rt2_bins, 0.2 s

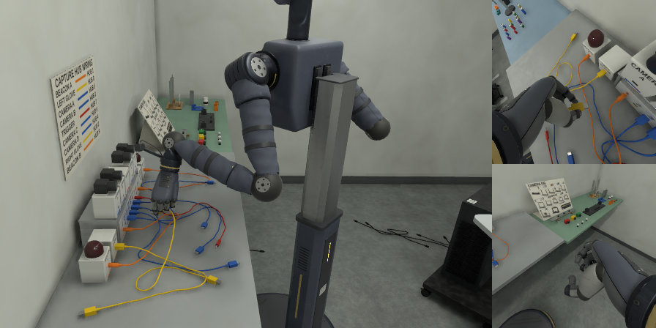R 265 -371 241, 19 49 -85, 93 -37 0, 17, tips 17 24 106, 17 69 108, 6 43 74, -10 40 66, -21 39 60. L 216 456 138, 32 -15 -94, 56 -76 31, 1, tips 14 -33 124, 16 -58 125, 6 -41 64, -9 -38 59, -20 -38 54. Base. Camera -666 1125 776, 57 -72 -40, -77 -64 5

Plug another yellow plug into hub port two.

0 128 128 128 128 128 128 209 128 128 128 128 128 128 128 128 128 128 128 128 128 128 128 148 124 116 155 122 148 255 128 128 128 128 128 128 128 128 128 128 128 128 128 128 128 128 128 128
